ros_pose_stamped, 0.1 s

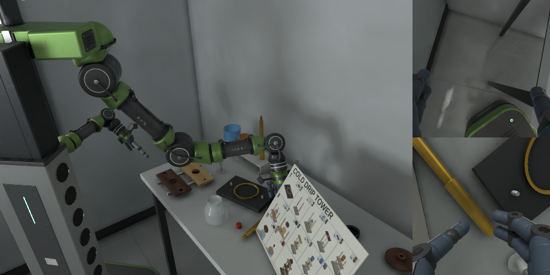R 202 -772 780, 15 11 -98, 86 48 18, 30, tips 0 -24 146, 12 23 146, -12 23 146. L 524 -57 767, 28 -29 -91, -59 -80 7, 126, tips 0 75 145, 12 -74 147, -12 -74 147. Base. Camera -922 -839 1690, 84 24 -48, 22 -97 -10
right_pose: {position: {x: 0.2023, y: -0.7717, z: 0.7797}, orientation: {x: 0.505, y: 0.858, z: 0.084, w: 0.036}}
right_gripper: {position: 0.0297}
right_thumb: {thumb_x: 0.0000, thumb_y: -0.0240, thumb_z: 0.1458}
right_index: {index_x: 0.0115, index_y: 0.0226, index_z: 0.1463}
right_middle: {middle_x: -0.0115, middle_y: 0.0230, middle_z: 0.1465}
left_pose: {position: {x: 0.5239, y: -0.0572, z: 0.7669}, orientation: {x: 0.932, y: -0.299, z: 0.183, w: 0.096}}
left_gripper: {position: 0.1261}
left_thumb: {thumb_x: 0.0000, thumb_y: 0.0752, thumb_z: 0.1454}
left_index: {index_x: 0.0115, index_y: -0.0741, index_z: 0.1465}
left_middle: {middle_x: -0.0115, middle_y: -0.0741, middle_z: 0.1465}
base: {forward: 0.0000, left: 0.0000, turn_left: 0.000}

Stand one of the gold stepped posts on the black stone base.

right_pose: {position: {x: 0.1949, y: -0.7678, z: 0.7817}, orientation: {x: 0.360, y: 0.928, z: 0.091, w: 0.030}}
right_gripper: {position: 0.0299}
right_thumb: {thumb_x: 0.0000, thumb_y: -0.0241, thumb_z: 0.1458}
right_index: {index_x: 0.0115, index_y: 0.0221, index_z: 0.1464}
right_middle: {middle_x: -0.0115, middle_y: 0.0225, middle_z: 0.1467}
left_pose: {position: {x: 0.5238, y: -0.0572, z: 0.7669}, orientation: {x: 0.931, y: -0.299, z: 0.184, w: 0.097}}
base: {forward: 0.0000, left: 0.0001, turn_left: 0.001}
